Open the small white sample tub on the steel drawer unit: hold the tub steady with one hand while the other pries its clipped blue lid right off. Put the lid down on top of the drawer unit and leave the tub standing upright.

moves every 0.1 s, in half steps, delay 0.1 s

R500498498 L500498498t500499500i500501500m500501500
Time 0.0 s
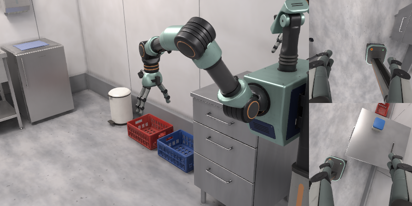C523 R646606666470590531551487585126t500425646i512574647m488574647e729592623 L490635566500600500579500562126t500575645i512426647m488426647e525553498

R497498508502500502500 L495498493504504498500t500495500i500505500m500505500
R490500523503498506500 L485500489509512495500
R480500536507498511500 L475504486515518493500t500495500i500505500m500505500
R475500548509498513500 L469508483519522492500t500496500i500504500m500504500
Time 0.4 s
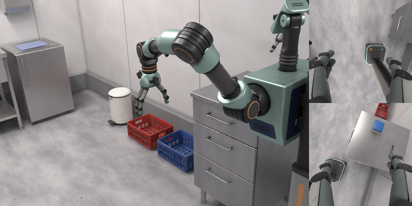C523 R644606671465588533550488585126t500425646i512574647m488574647e728595627 L487635564503600506583494555122t500570646i512431647m488431647e520559491

R473502556509498513500 L468512481521526490500t500497501i500503501m500503501
R470504559509500515500 L468518483521526492500t500489503i500509502m500509502
R472506564511500515500 L469526487523526494500t500499500i500502500m500502500
R474510566511500515500 L473532491523526494500t500493502i500506501m500506501
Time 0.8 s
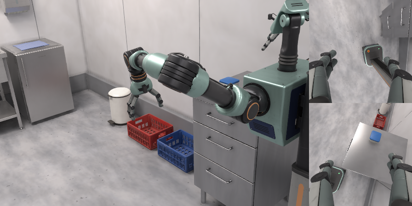C523 R637607684456581538551488585126t500425646i512574647m488574647e725601635 L480639561512597522591480536108t500562648i512438648m488438648e509579478

R474514566510502517500 L478538498523526494500t500505498i500497499m500497499
R474516566510502517500e480550542 L482542504523526494500i500496499m500496499
R474518566509502515500e486532525 L487546511523526494500
R480518558509504511500e479546530 L491546511522524496500t500502499
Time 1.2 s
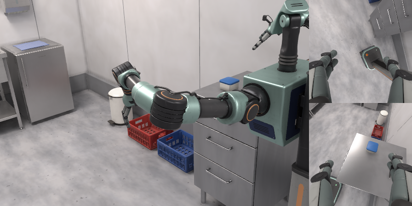C523 R631611699447573543553489584126t500425646i512574647m488574647e721611643 L476648563522591535595472513115t500567646i512435647m488435647e501604473

R479520552509504513500e474554536 L496548516522522496500e479630510
R478526556507504513500e480544522 L502552524522524496500e486628523
R482532561507506513500e480542518 L509554533522526496500e493620533
R482536561507506513500e478550520 L516556544524526496500
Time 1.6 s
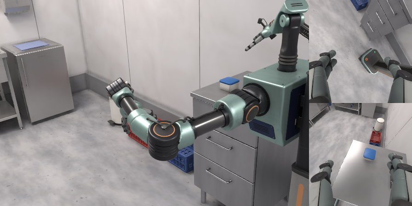C523 R625616712442566548557490582126t500425646i512574647m488574647e716622649 L475659569532583545594469490116t500567646i512434647m488434647e498631477

R482540559507506511500e474556520 L523556550524526496500
R482544557507508511500e474554516 L531552557524526496500
R485550553507508509500e473556511 L538548564524528496500
R487552549507508509500 L544544569522528496500
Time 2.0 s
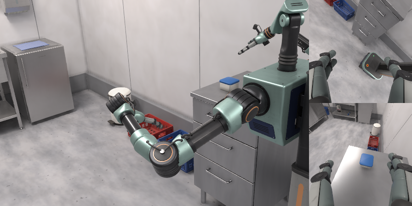C523 R621626724440559554561491579126t500425646i512574647m488574647e710634652 L482671582545573552589470466116t500567646i512434647m488434647e500655491

R487552547507508509500 L549538573522526496500
R488558543505508507500 L559532576524526496500
R488560539504508504500 L563526576524526498500
R491562533504508504500 L565518575522526498500
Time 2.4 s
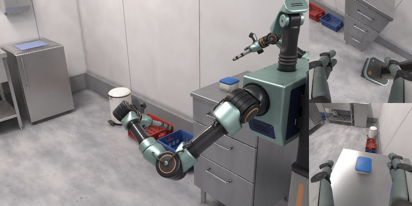C523 R618639735440554559566492575126t500425646i512574647m488574647e704646653 L493678599557562554579476444116t500567646i512434647m488434647e506672510

R491564529506508505500 L571512575522526498500
R491568527506508503500 L575506574520526498500
R492566523504508500500 L576498570520524498500
R490566519502508500500 L580492568520526498500
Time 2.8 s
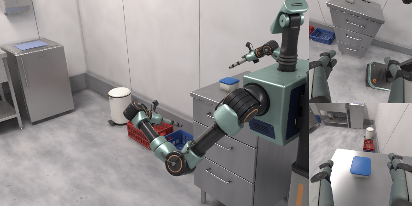C523 R615653741443551564570491570126t500425646i512574647m488574647e699656651 L509680615568553551566485426116t500567646i512434647m488434647e516681529

R491564513502506500500 L580490564520526498500
R493556507502506500500 L575486555518522500500
R496548504502504500500 L568484545516518500500
R496540502502504498500 L557482536514516499500
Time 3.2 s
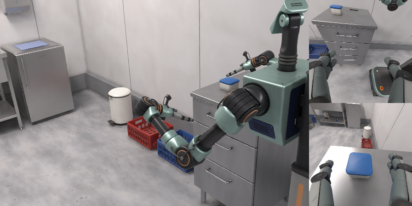C523 R614667744445550567573490567126t500425646i512574647m488574647e694665648 L526677629577546545552496415116t500567646i512434647m488434647e527683546

R496526502 L540486524510512499500
R496514498 L519492510
R498502496
L498498496500500500500
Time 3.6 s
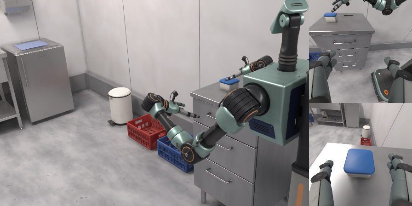C523 R613671745446550568574489567126t500425646i512574647m488574647e693667647 L531675632579544542547500412116t500567646i512434647m488434647e530683550

hold
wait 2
R500496496 L500498496
R500494496
hold
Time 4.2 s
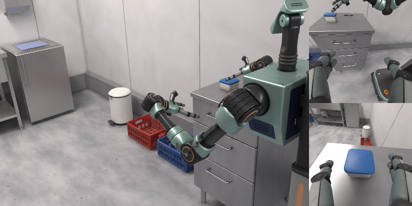C523 R613671745446550568574489567126t500425646i512574647m488574647e693667647 L531675632579544542547500412116t500567646i512434647m488434647e530683550

hold
hold
R491514507t500505500i500495500m500495500
R484532519
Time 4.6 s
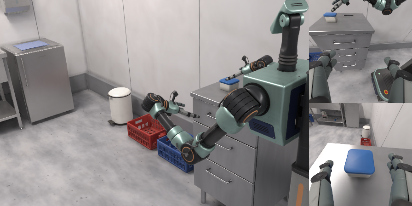C523 R613672745446550568574489567126t500426646i512573647m488573647e691668647 L531675632579544542547500412116t500567646i512434647m488434647e530683550

R480540524 L498498498
R480538522t500501500i500501500m500501500
R485528515t500506502i500495501m500495501
R489518509502502500500t500502500i500498500m500498500
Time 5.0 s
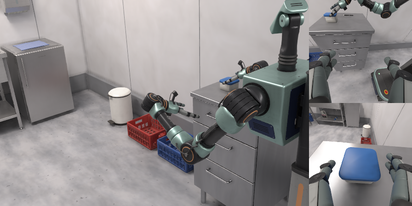C523 R608680750446550568574489567121t500431646i512569647m488569647e682673647 L531675632579544542547500412116t500567646i512434647m488434647e530683550

R496508504t500505501i500495501m500495501
Rt500499499i500501499m500501499
Rt500504501i500497501m500497501
Rt500497499i500502499m500502499
Rt500504499i500501499m500494499
Rt500510501i500502499m500483502
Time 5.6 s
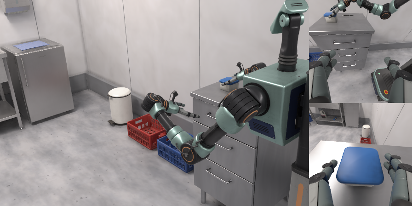C523 R608682751447550568574489566114t500434646i512566647m488565647e680674646 L531675632579544542547500412116t500567646i512434647m488434647e530683550

Rt500512502m500478503
Rt500513501m500478502
Rt500511500m500478500
Rt500512500m500478500
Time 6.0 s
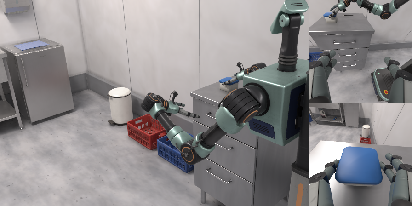C523 R608682751447550568574489566100t500442647i512567647m488552649e680674646 L531675632579544542547500412116t500567646i512434647m488434647e530683550

Rt500516501
Rt500521501
Rt500525501
Rt500528501
Rt500528500
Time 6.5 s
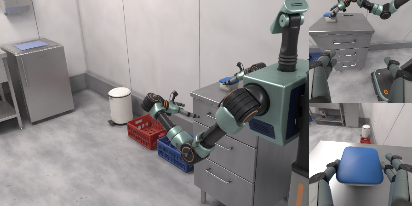C523 R608682751447550568574489566097t500447648i512567647m488555649e680674646 L531675632579544542547500412116t500567646i512434647m488434647e530683550

hold
hold
hold
R497470492500498500500
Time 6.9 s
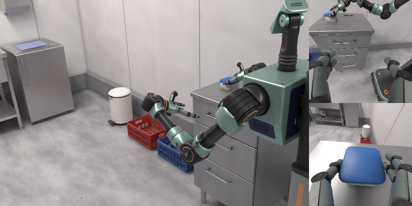C523 R608682751447550568574489566095t500450648i512567647m488559648e680674646 L531675632579544542547500412116t500567646i512434647m488434647e530683550

R492446481500494500500
R478444456500484500500 L500498496
R465460426500472500500
R457474409500466500500
